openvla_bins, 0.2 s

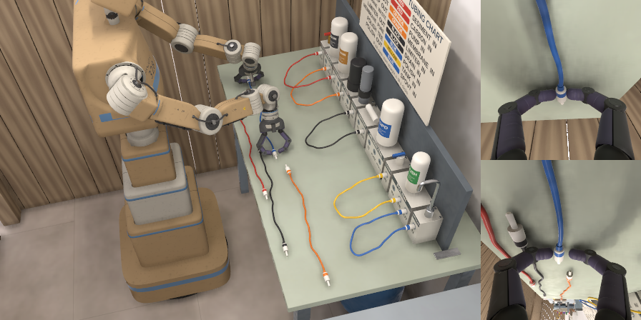R 131 -22 1930, 14 90 40, 98 -19 9, 22, tips 0 -19 130, 0 19 130. L 36 -339 2225, -3 31 95, -98 19 -9, 14, tips 0 16 128, 0 -14 127. Base. Camera 1428, -7 -67 -74

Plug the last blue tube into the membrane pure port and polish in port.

128 130 130 128 128 128 45 128 128 128 128 128 128 128 129 130 128 128 128 44 128 130 129 128 125 130 128 128 128
